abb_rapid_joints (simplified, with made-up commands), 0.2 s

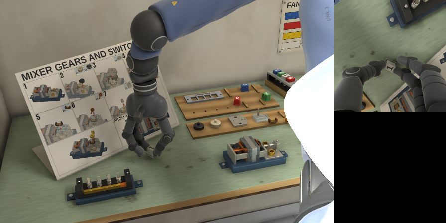R joints -7 129 10 129 -64 29 141, 524 -481 44, 0 0 -100, 100 1 0, 20, tips 0 -21 177, 15 26 178, -15 17 179. Torso joints 361. Base. Camera 184 333 662, 29 -82 -50, -95 -31 -5
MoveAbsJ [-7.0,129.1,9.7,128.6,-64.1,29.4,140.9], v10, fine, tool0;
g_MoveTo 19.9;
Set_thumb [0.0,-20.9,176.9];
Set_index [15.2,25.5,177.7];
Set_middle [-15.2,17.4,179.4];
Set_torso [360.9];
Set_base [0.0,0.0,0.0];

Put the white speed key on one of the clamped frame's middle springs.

MoveAbsJ [-5.7,130.5,10.1,128.1,-64.5,31.3,133.8], v150, fine, tool0;
g_MoveTo 5.1;
Set_thumb [0.0,-11.2,173.5];
Set_index [15.2,26.7,177.8];
Set_middle [-15.2,4.3,174.4];
